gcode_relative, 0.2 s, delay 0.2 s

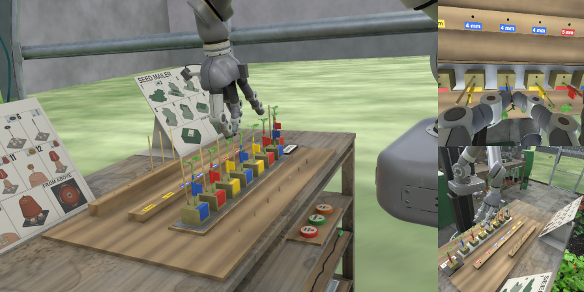R 582 -83 159, 1 -14 -99, 17 -97 14, 0, tips 0 -12 176, 30 108 170, 0 11 178, -30 115 166. Camera -17 679 381, 62 -74 -26, -78 -62 -8

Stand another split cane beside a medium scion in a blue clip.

G91 G1 X0.2 Y0.2 Z-0.4
